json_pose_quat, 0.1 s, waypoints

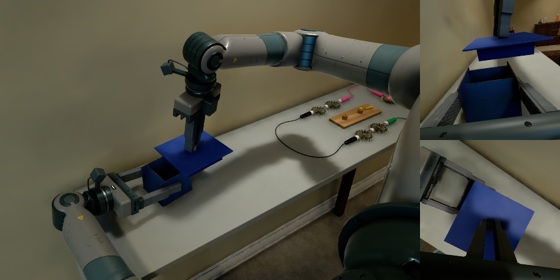R 590 -133 143, 20 1 -98, 10 -100 1, 16. L 644 -70 44, -18 -96 -20, -98 18 1, 98. Base. Camera 109 374 640, 52 -63 -57, -78 -62 -3
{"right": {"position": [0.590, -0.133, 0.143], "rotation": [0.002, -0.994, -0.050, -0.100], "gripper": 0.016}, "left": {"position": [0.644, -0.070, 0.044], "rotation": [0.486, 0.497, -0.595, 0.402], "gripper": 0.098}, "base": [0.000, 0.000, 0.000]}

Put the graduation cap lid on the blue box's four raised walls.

{"right": {"position": [0.620, -0.100, 0.143], "rotation": [0.004, -0.994, -0.035, -0.105], "gripper": 0.009}, "left": {"rotation": [0.484, 0.498, -0.596, 0.403], "gripper": 0.091}}
